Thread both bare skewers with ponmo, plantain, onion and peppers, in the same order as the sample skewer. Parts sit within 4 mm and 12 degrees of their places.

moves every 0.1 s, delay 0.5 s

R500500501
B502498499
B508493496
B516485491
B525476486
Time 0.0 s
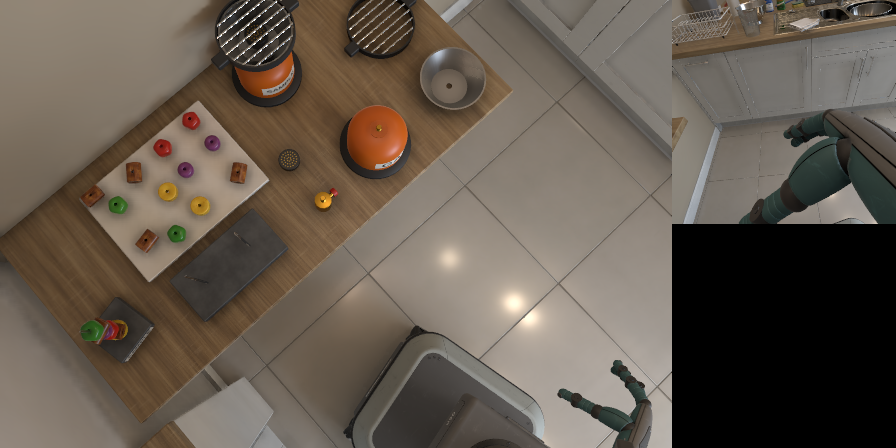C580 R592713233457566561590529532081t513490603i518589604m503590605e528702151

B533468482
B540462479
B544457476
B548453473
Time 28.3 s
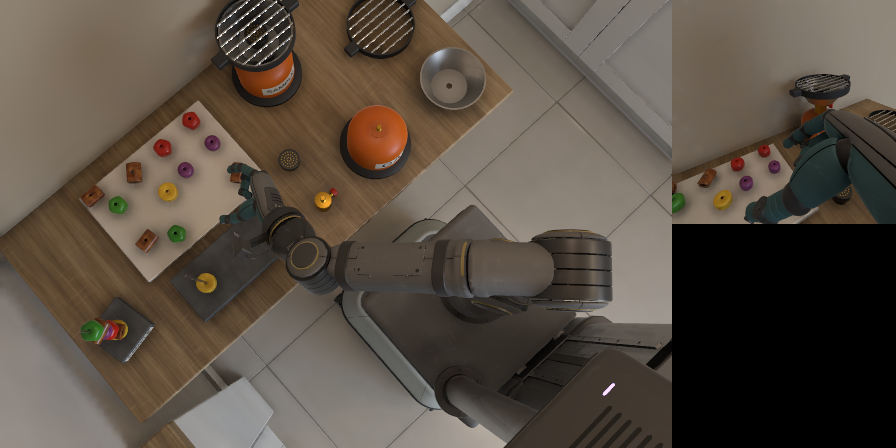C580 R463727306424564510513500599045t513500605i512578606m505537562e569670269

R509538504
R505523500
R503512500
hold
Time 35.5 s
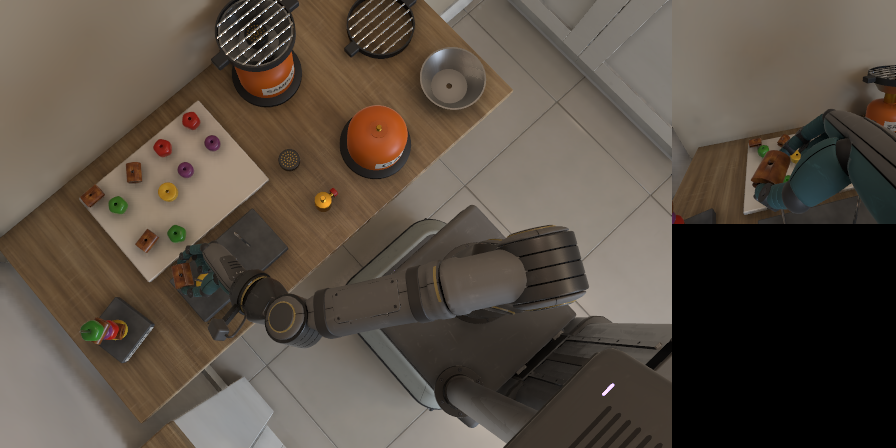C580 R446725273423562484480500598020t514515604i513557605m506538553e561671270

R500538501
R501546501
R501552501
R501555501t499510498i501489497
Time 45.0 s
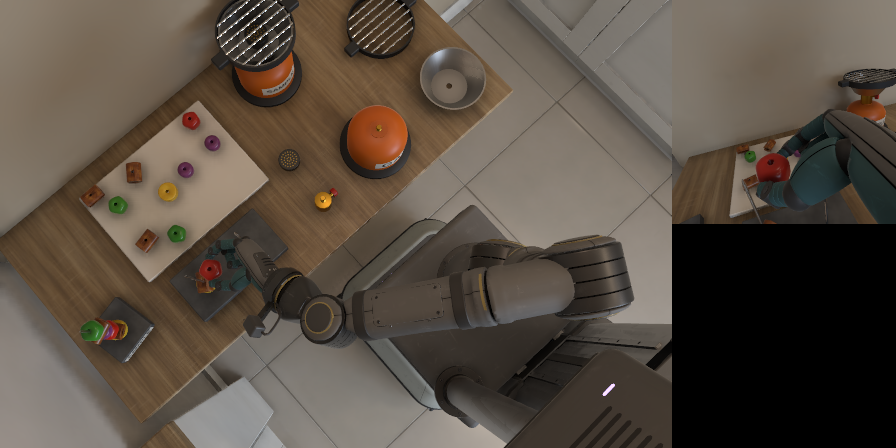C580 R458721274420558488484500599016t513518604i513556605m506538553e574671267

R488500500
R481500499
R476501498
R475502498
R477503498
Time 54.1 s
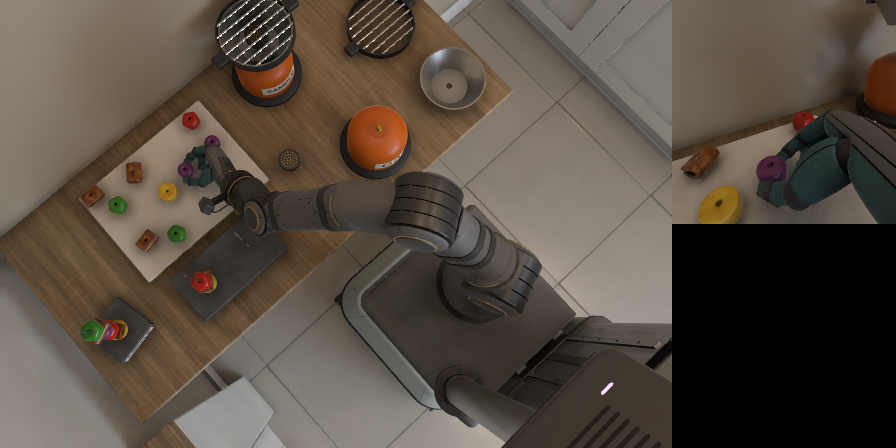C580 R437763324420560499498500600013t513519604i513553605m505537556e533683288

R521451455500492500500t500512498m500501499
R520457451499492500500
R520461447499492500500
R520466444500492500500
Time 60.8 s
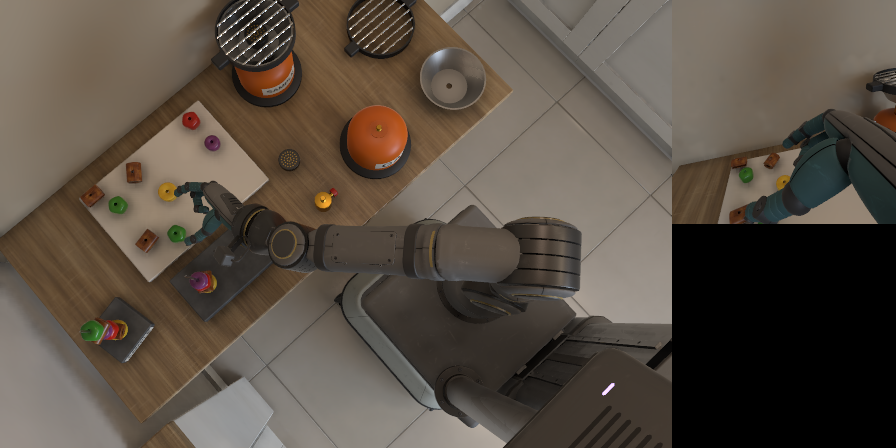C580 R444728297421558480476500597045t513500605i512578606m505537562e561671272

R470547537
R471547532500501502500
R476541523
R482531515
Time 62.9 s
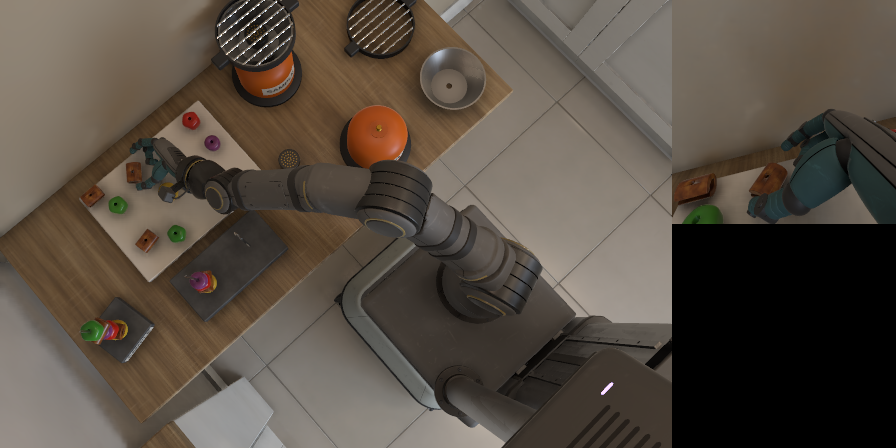C580 R413763324418555481477500597038t513504605i513573606m505537562e522696295

Rt500504500i500495500
Rt500504500i500495500
Rt500504500i500494500
Rt500504500i500493500
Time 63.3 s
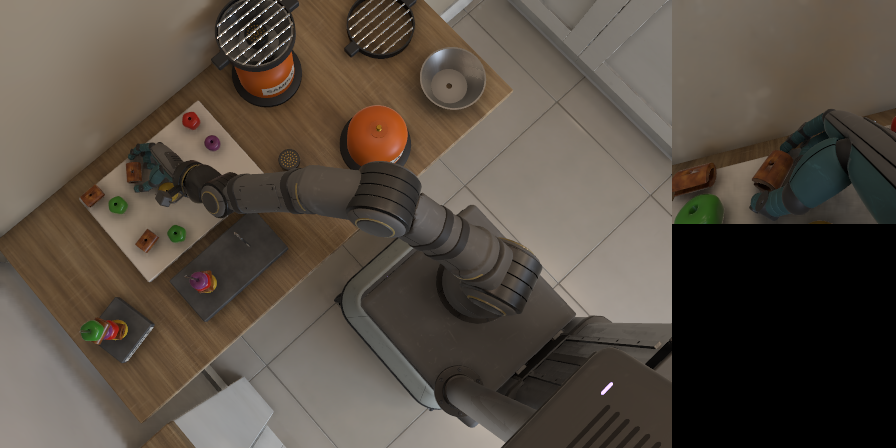C580 R411768323418555481478501597033t513508605i513570606m505537562e520699295

Rt500504500i500493500
Rt500501500i500497500
Rt501505499i501494498m500500499
Rt500510498i501491497m500500497
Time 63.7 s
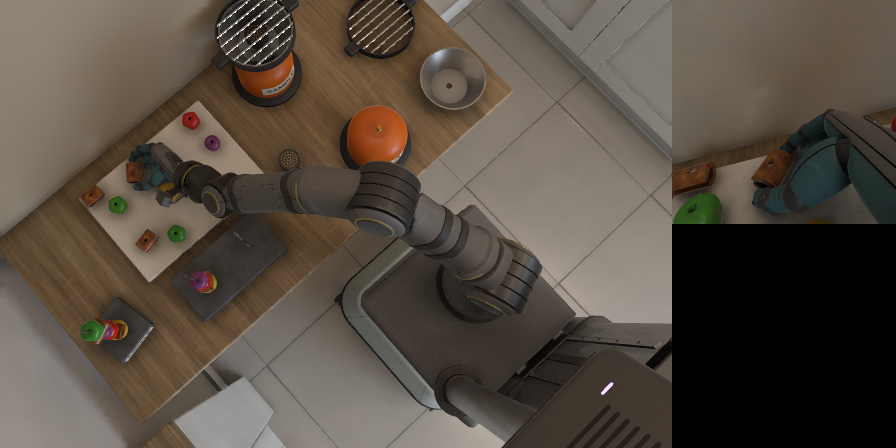C580 R411768323418555481478500597025t513512605i513564606m505537562e520699296

R501498500t501512498i502489497
R502494501i501490498m500500497
R504487501t501512498i501489498m500500497
R508474501
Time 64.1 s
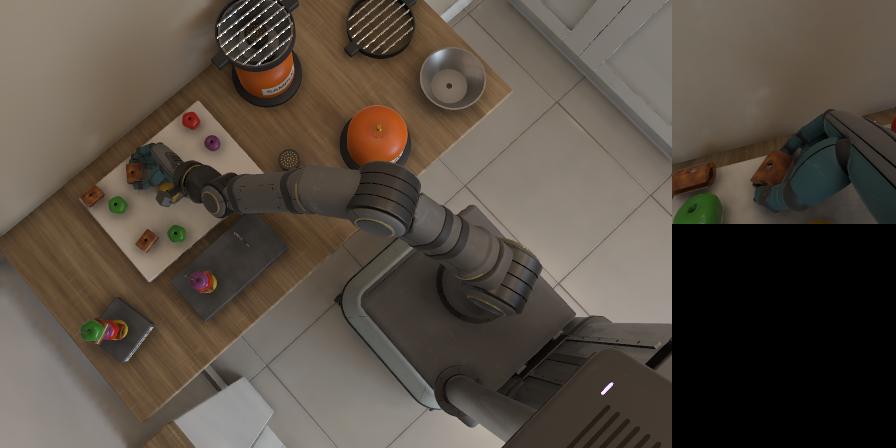C580 R411768323418555481478500597022t513514605i513560606m505537562e520699296

R512462500t501511498m500500497
R519450496
R525443491
R532441484m500500498
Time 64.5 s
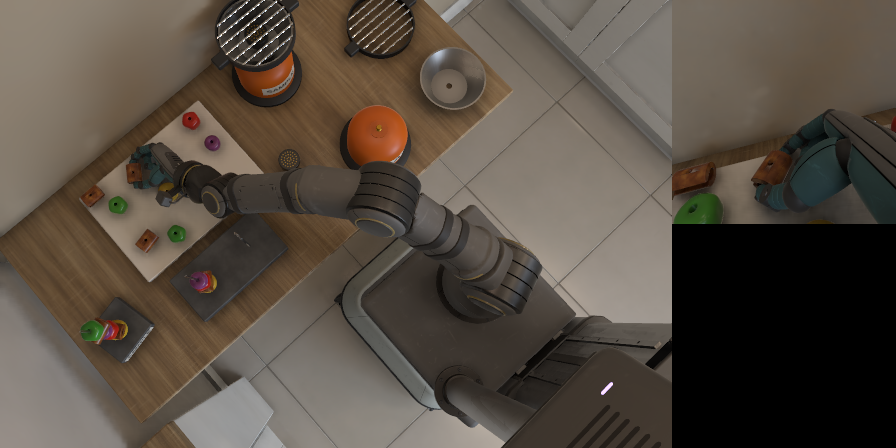C580 R411768323418555481478500597020t513515604i513558605m505537559e520699295

R537443479
R541448471
R543454466m500501498
R545460460
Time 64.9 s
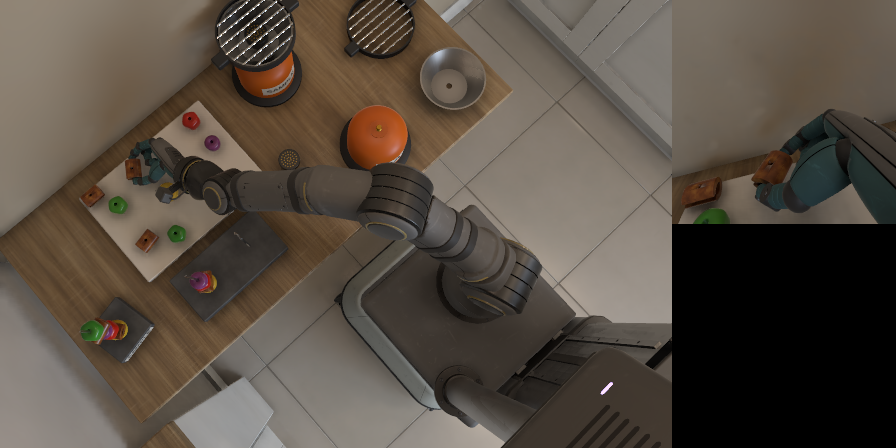C580 R415756323418554481478500597019t513516604i513558606m505537556e526690291

R546466456500500500500
R547472452
R547477449
R546481447
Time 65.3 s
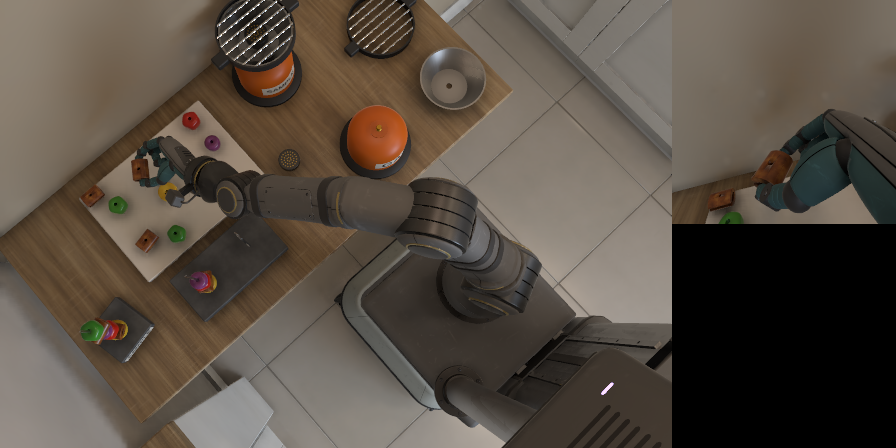C580 R425739316418554481478500597019t513516604i513558606m505537554e540678282

R545485445
R541487445500499499500
R537489447
R528490455
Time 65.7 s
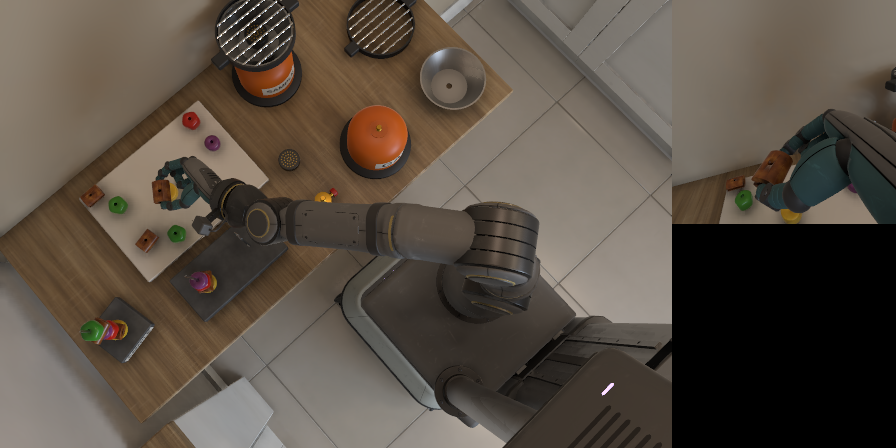C580 R437730304418554481478500597020t513516604i513558606m505538552e552673276

R519492466
R510495479
R505497490
hold
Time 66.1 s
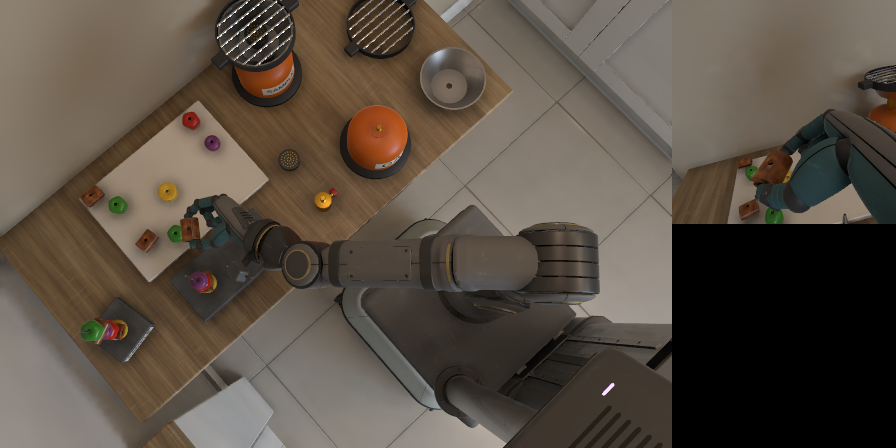C580 R450724288418554481478500597020t513516604i513558606m505538552e568670270

hold
hold
hold
R494499501
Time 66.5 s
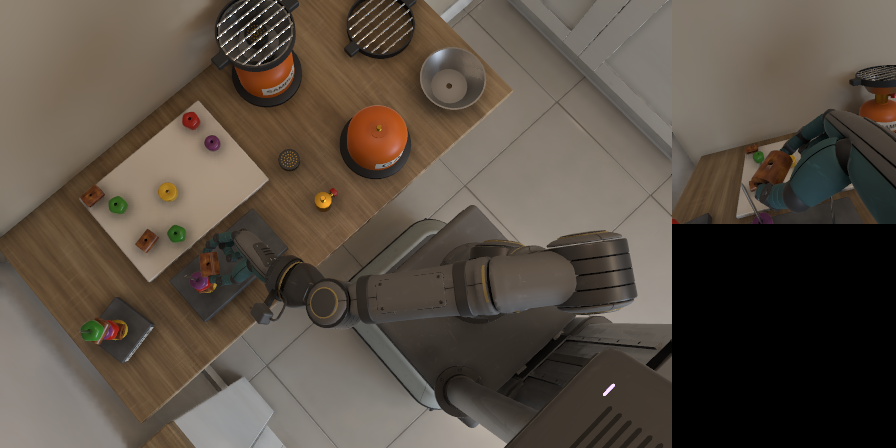C580 R457722276418554481477500597020t513516604i513558606m505538552e576671268

R488500499
R481501498
R477502496
R476502496
R478503497
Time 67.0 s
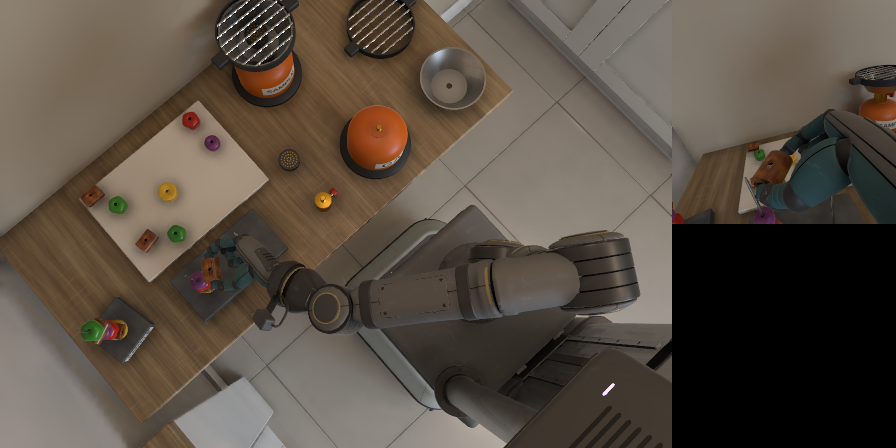C580 R458721274418555481477500597020t513516604i513558606m505538552e576671268

R483503498
R488504499
R493504500
R497504500
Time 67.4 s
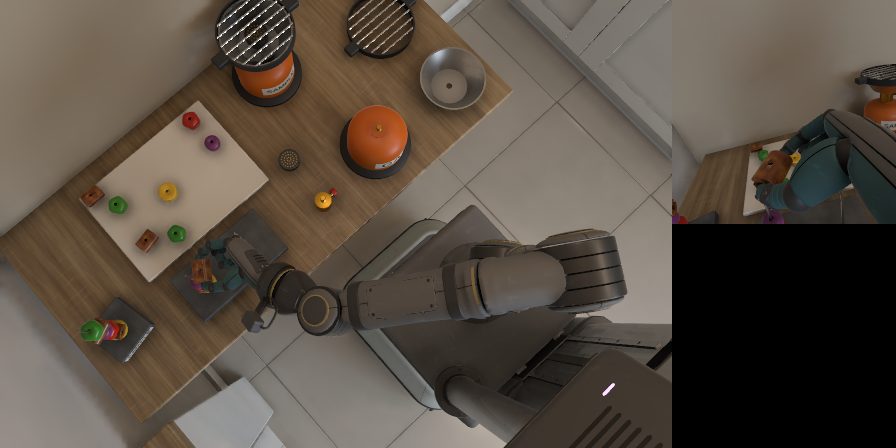C580 R453722274419555481477500597020t513516604i513558606m505538552e571671269

R499504501
R500505501
R500506501
R500507501
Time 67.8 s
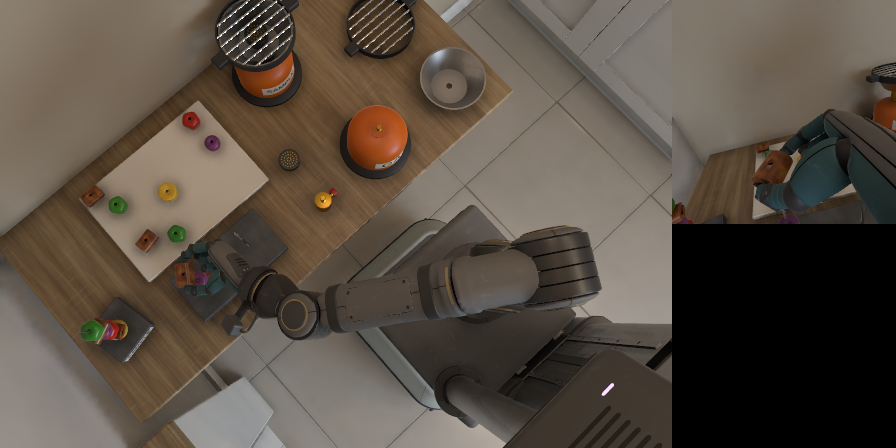C580 R447723273419555481477500597020t513516604i513558606m505538552e564671270

R500508501
R501509501
R501512501
R501515501
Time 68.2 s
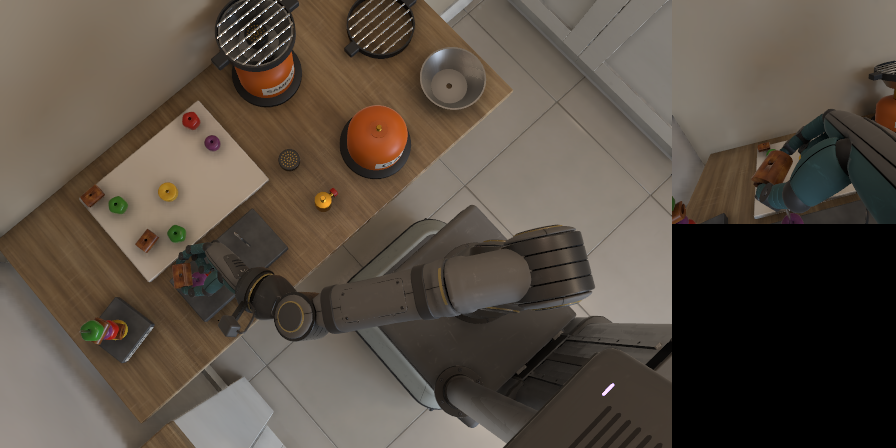C580 R446724272418555481477500597020t513516604i513558606m505538552e563671270

R500521501
R500526501
R500532501
R500534501
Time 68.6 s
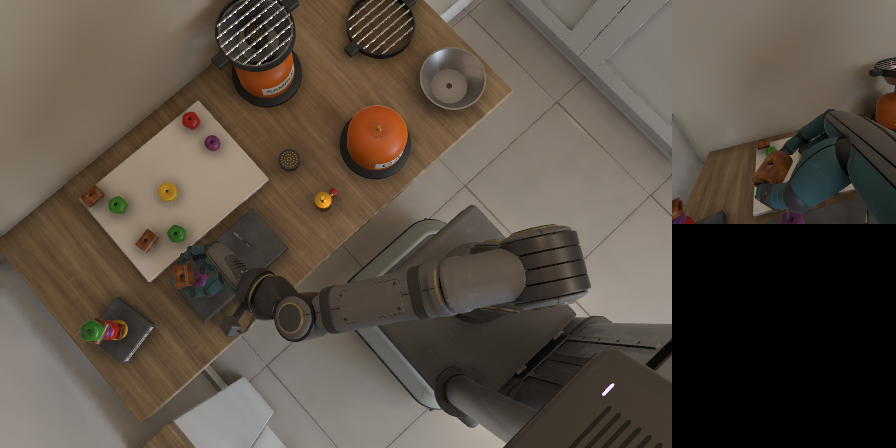C580 R446726272418555481477500597020t513516604i513558606m505538552e562671270

R500530501
R500524501
R501516501
R501510501
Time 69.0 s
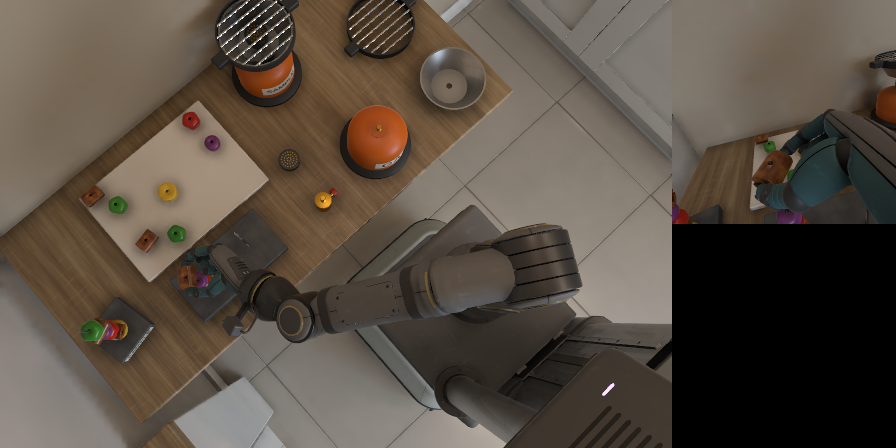C580 R446733272418555481477500597020t513516604i513558606m505538552e558671270

R501506502
hold
hold
hold
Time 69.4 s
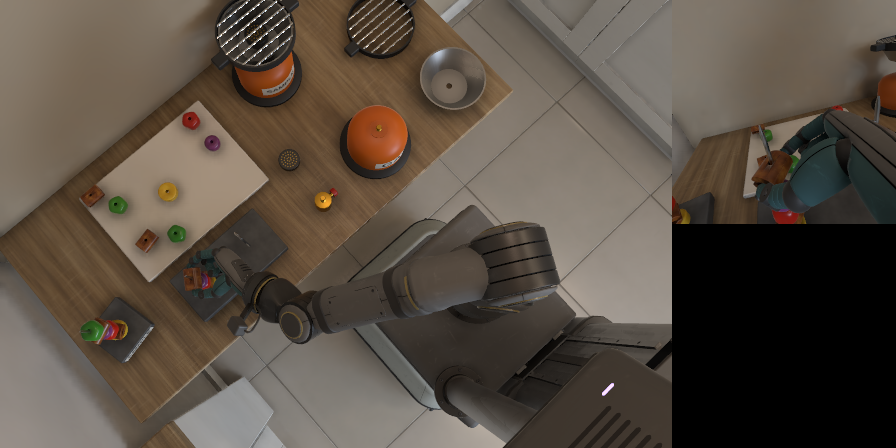C580 R446741272418555481477500597020t513516604i513558606m505538552e554672271

hold
R500500501t500505500i501494499
Rt499500500i500499500
Rt500499500i500501500
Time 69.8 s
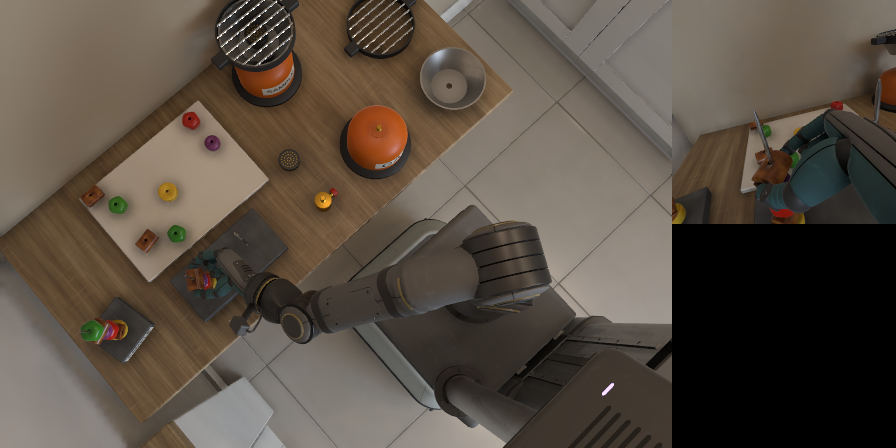C580 R446744272418555480477500597020t513516604i513558606m505538552e552673271

R501498501t500499500i500502500
R501494500t500499500i500502500
R502487500t500498500i500502500
R502476499t500492500i500510500m500499504
R502465500t500487500i500514500m500498506
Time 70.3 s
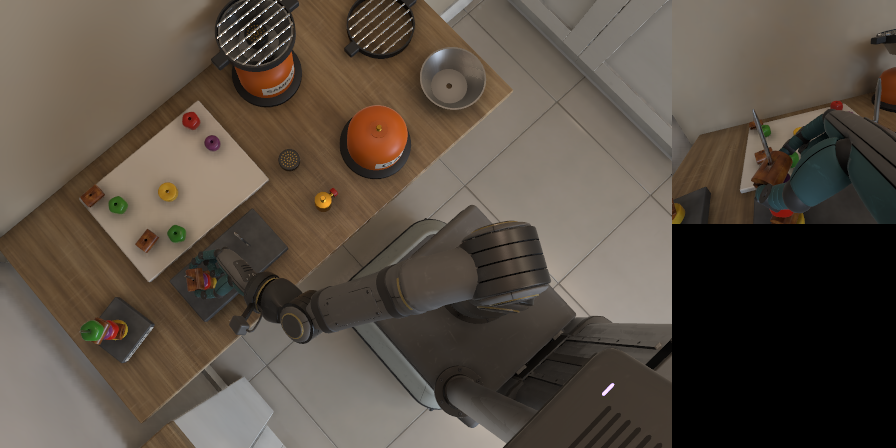C580 R446744272418555481477500597022t512514605i513560606m505538552e552673271

R498453506500499500500t500490500m500499507
R493446513500497500500t500496500m500500505
R482449527500495500500m500500504
R472460539500493500500
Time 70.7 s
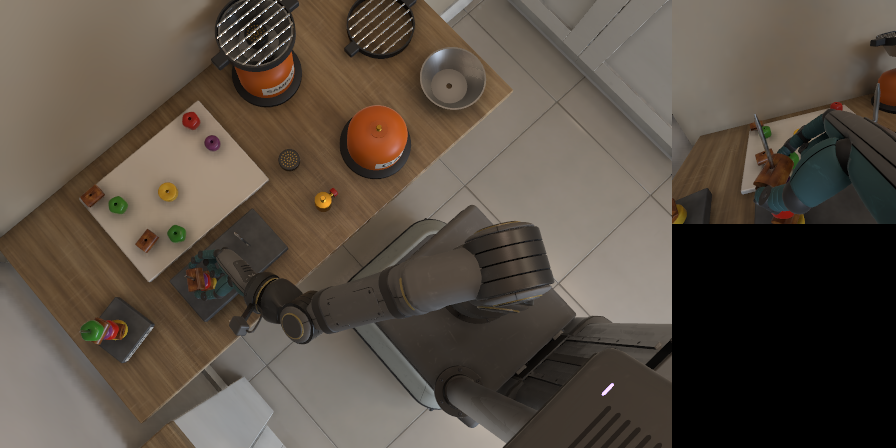C580 R447742272418555481477500597027t512511605i512564606m505538553e554672271

R464479549500491500500
R460496554500491500500
R461510552500491501500
R464519548500491501500
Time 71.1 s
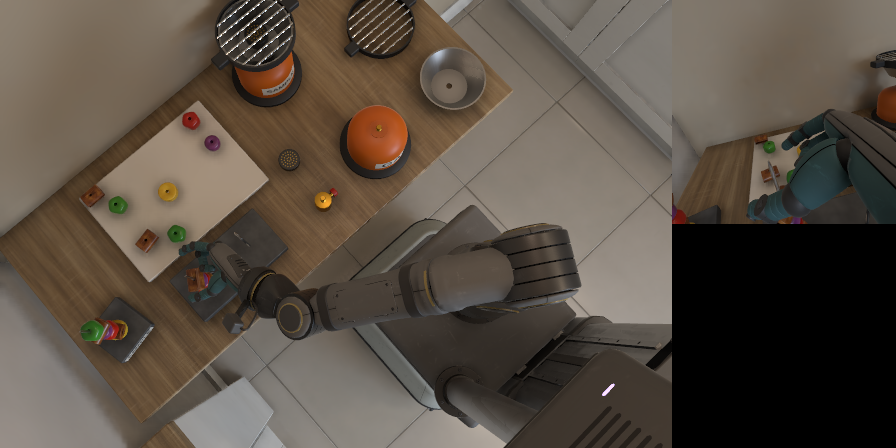C580 R446729274419555480476500597041t512502605i512575606m505536560e560671270

R471523540500492500500
R476525534500493499500
R479528530500494499500
R478532530500494500500
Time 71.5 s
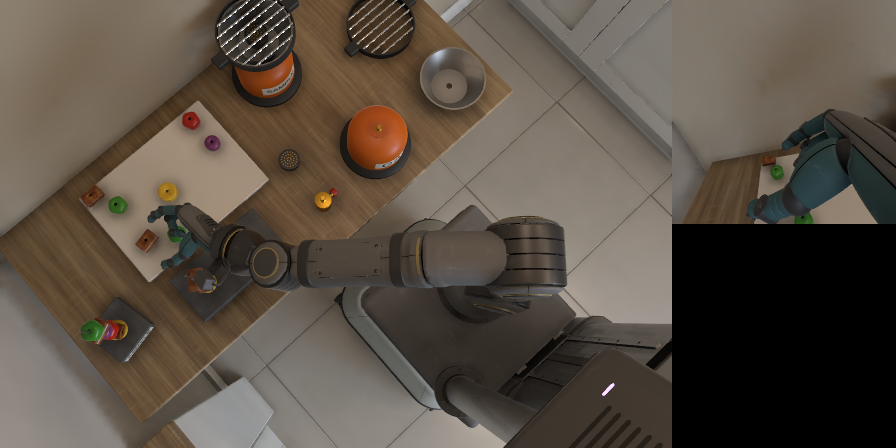C580 R434723289421555472466500594041t512503605i512575606m505536562e554672274

R476540532500493500500
R476547533500493501500
R478551531500494501500
R482552527
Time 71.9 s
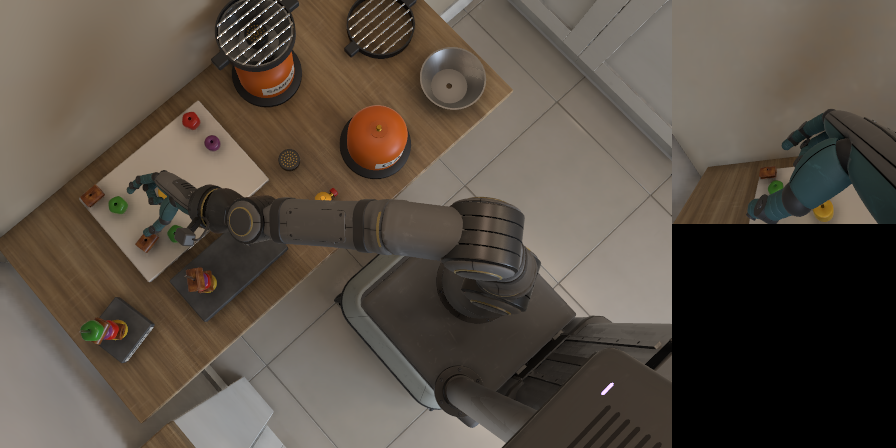C580 R426730300424555466459500591041t512503605i512575606m505536562e544676280

R487545520
R492536513
R496522508500499500500
R499511504
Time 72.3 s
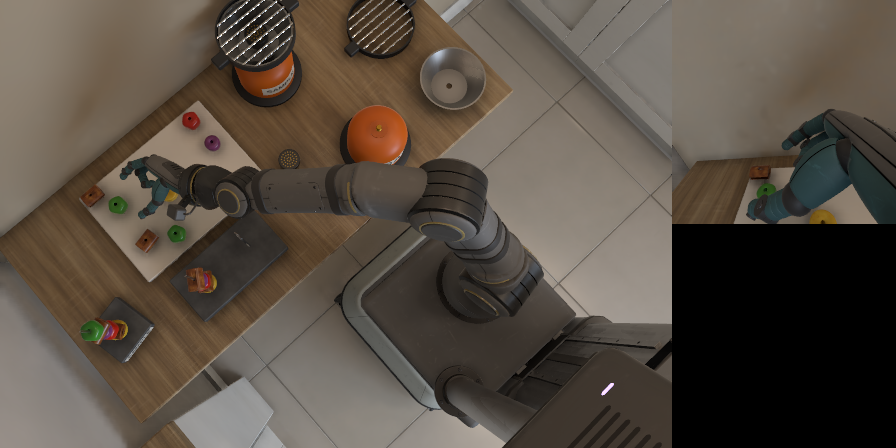C580 R420742308427556461453500589041t512503605i512575606m505536562e538681291

hold
hold
hold
hold
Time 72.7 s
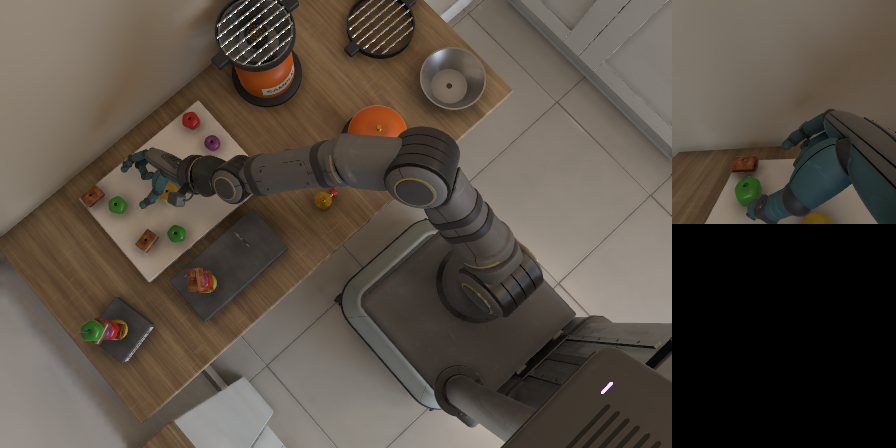C580 R415756314427555459451500587041t512503605i512575606m505536562e532694306

hold
hold
R501499499
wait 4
R491502495t500504500i500498500
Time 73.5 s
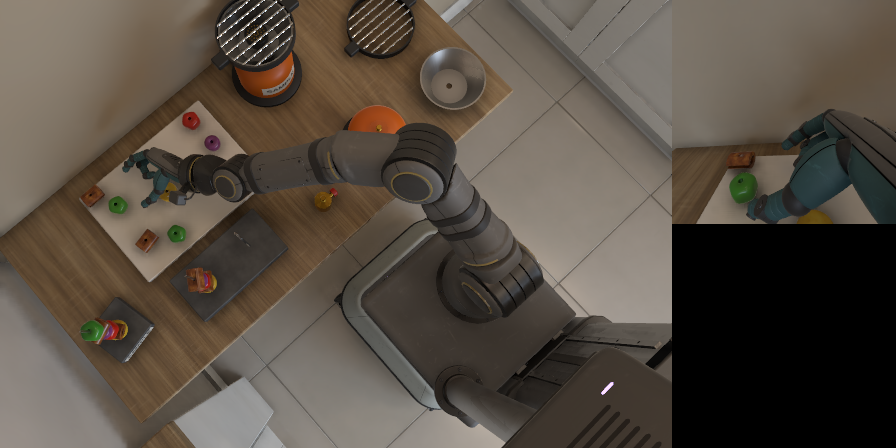C580 R415757315428556459451500587041t512503605i512575606m505536562e532695307

R482506490
R475511486i500498500
R474515485t500503500i500498500
R478519487i500498500
R483521490t500503500i500498500
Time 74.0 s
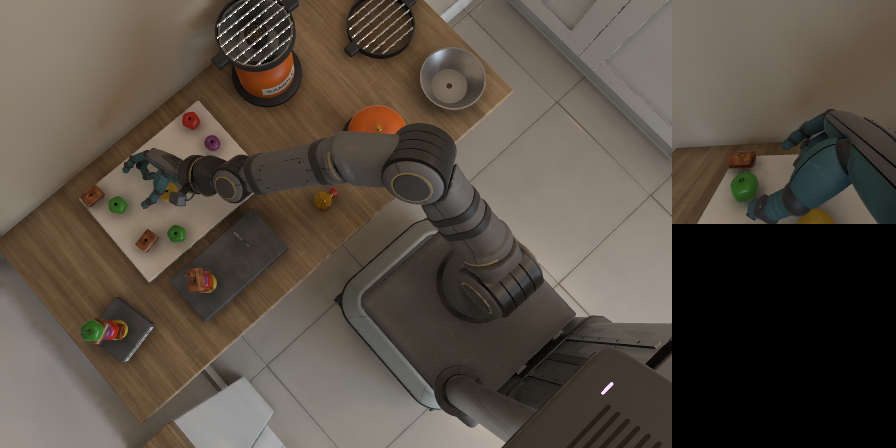C580 R415757314428556459451500587040t512503605i512575606m505536562e532695307

R489520494t500503500i500497500
R494516497
R498511499t500503500i500497500
Rt500504500i500497500
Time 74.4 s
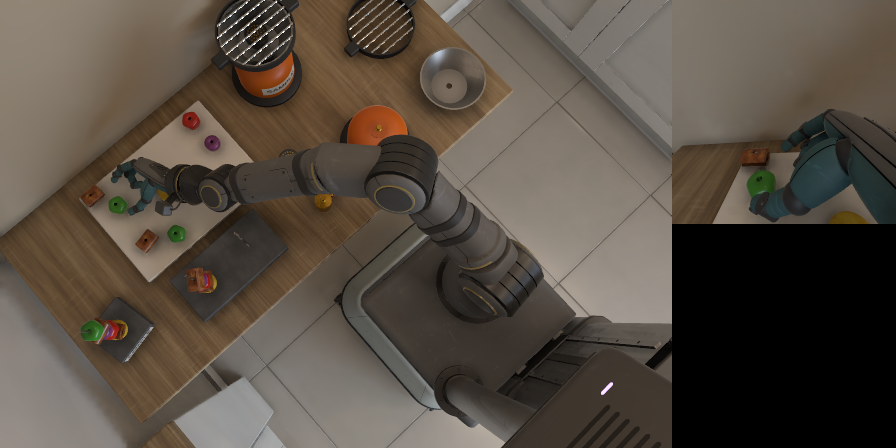C580 R407761310428556459451500587034t512507605i513572606m505536562e524699303

Ri500496500
Rt500504500i500495500
Rt500504500i500494500
Rt500504500i500494500
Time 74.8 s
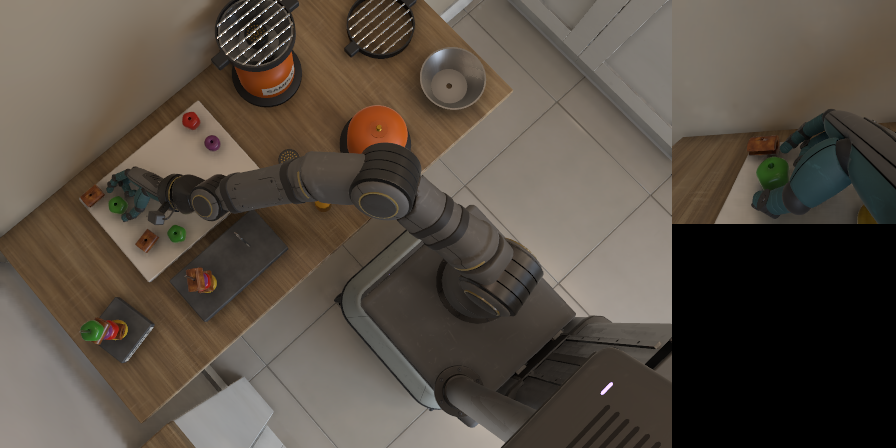C580 R404766308428556459451500587030t512510605i513570606m505536562e521703303

Rt500504500i500493500
Rt500505500i500493500
Rt500505500i500493500
Rt500501499i500496499
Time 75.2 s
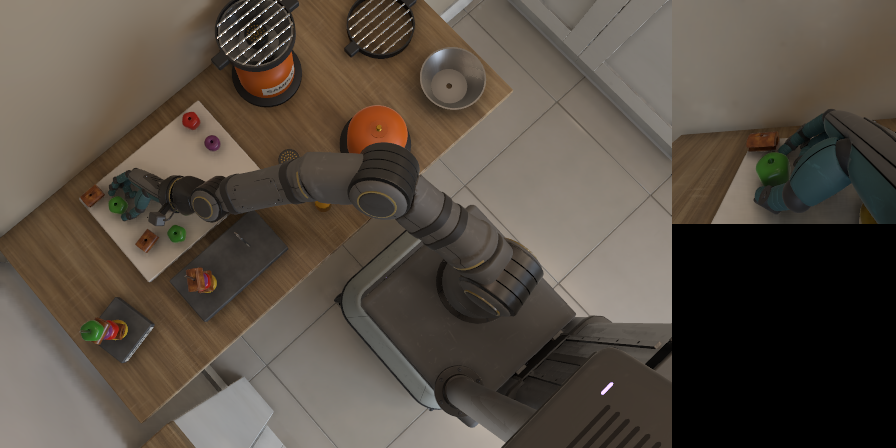C580 R404767308428556459451500587023t512515605i513564606m505536562e520704303

Rt501505499i501493498
R500499500t501510498i502490497m500500498
Rt501513497i502489497m500500497
hold
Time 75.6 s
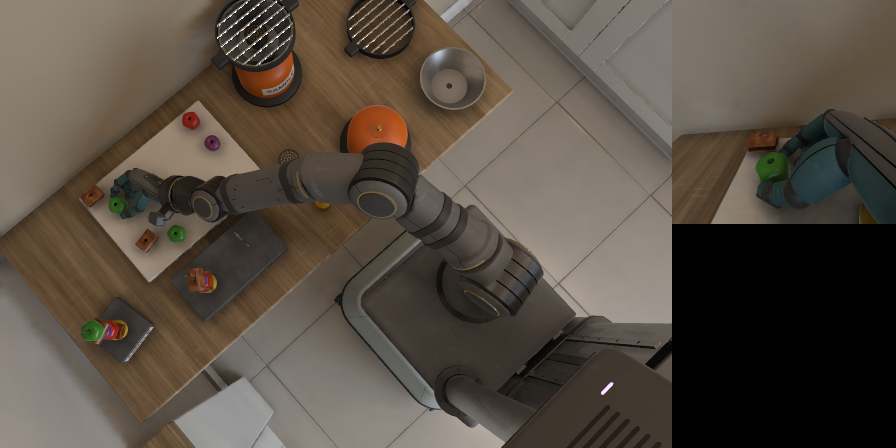C580 R404767308428556459451500587016t512518605i513558606m505536562e520704303

R501498501i501489497m500500497
R501494501
R502487502499500500500m500500497
R503474503
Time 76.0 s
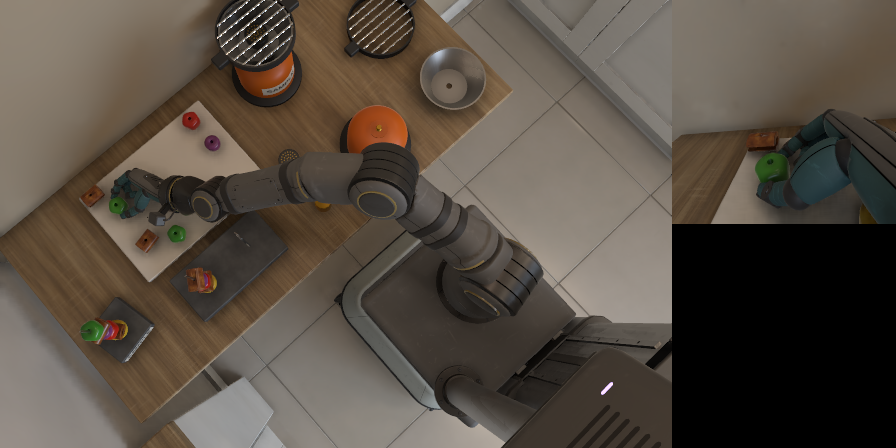C580 R404767308428556459451500587014t513519604i513556605m505536560e520704303

R506462503
R512450501500502500500t501511498m500500498
R519442497500503500500
R527439492500505500500
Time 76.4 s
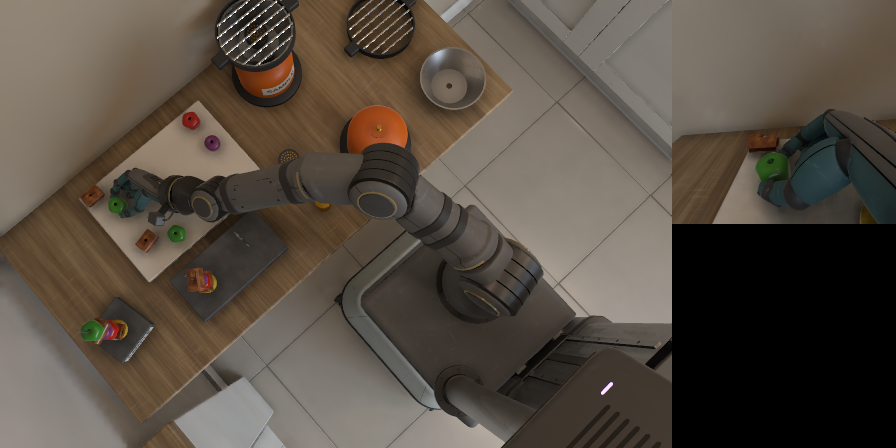C580 R404767308428556459451500587014t513519604i513556605m506536557e520704303

R535440487500506500500m500501498
R542446481500507500500
R548453476500508500500
R552461472500508500500
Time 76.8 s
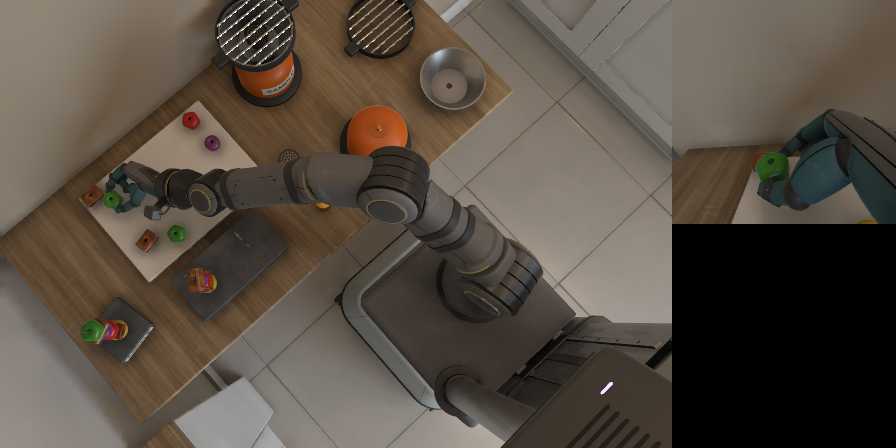C580 R406756309427555459451500587014t513519604i513555605m506536555e523698300

R555467470499509500500
R557473467499509500500
R559479465499509500500
R559484463500508499500
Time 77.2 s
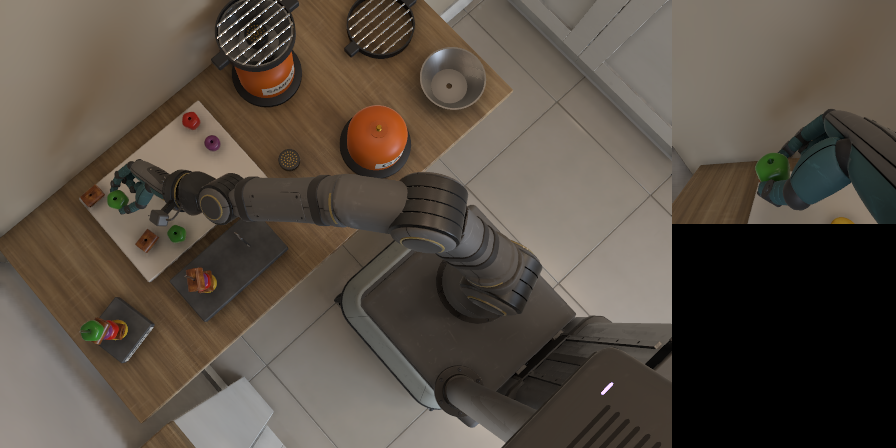C580 R418737303425555465457500590014t513519604i513555605m506537553e536681284

R559488461500508499500
R556489461501507499500
R552490462500506499500
R541490468
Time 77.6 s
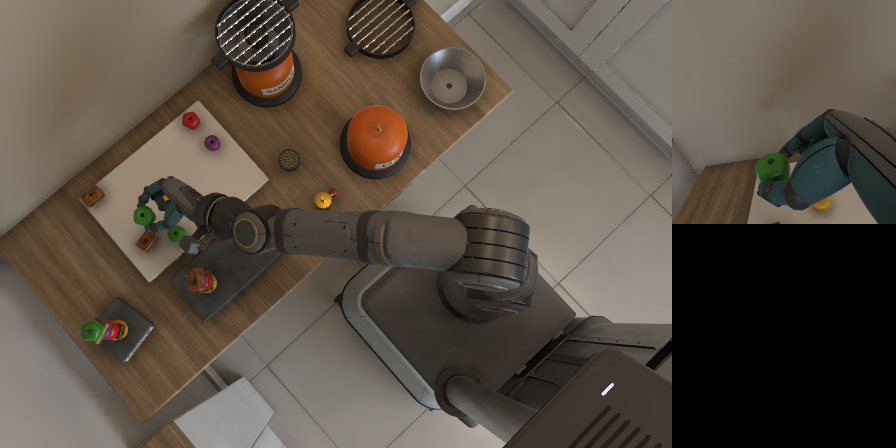C580 R431728295422554470465500594014t513519604i513555605m506537553e548674275

R529491476500503499500
R517494485
hold
hold
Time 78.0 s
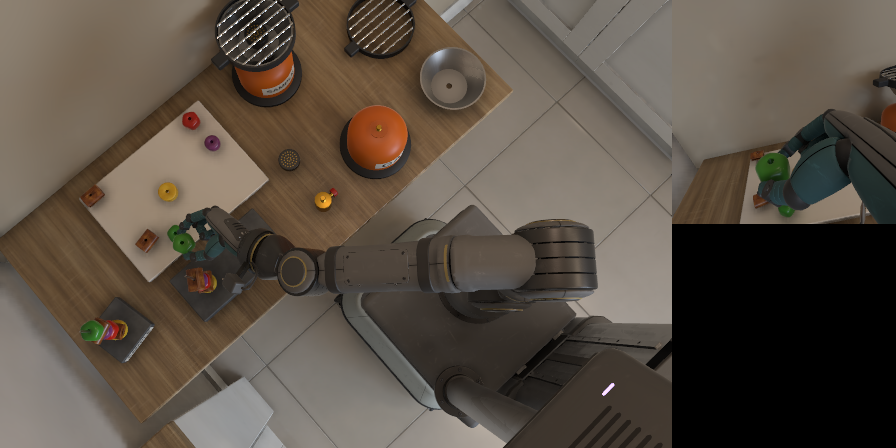C580 R450723282419554477473500596014t513519604i513555605m506537553e569670271

R501499500
hold
hold
hold
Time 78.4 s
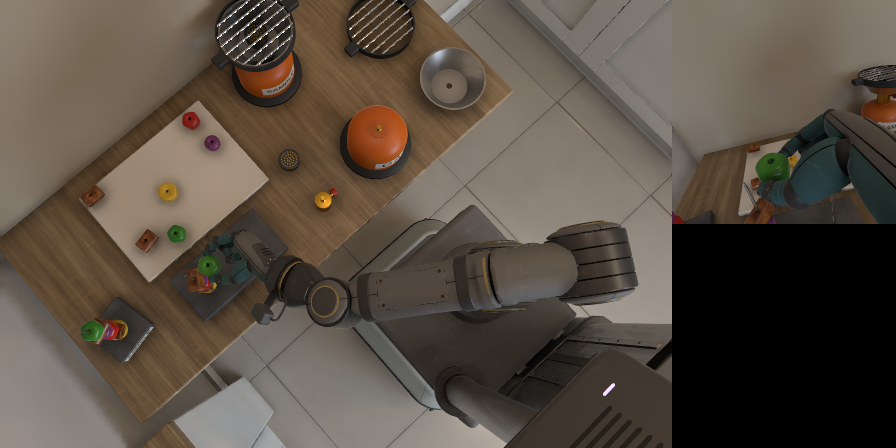C580 R458721275419555480476501597014t513519604i513555605m506537553e576671271

hold
hold
R499500502
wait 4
R495500500
R489500498
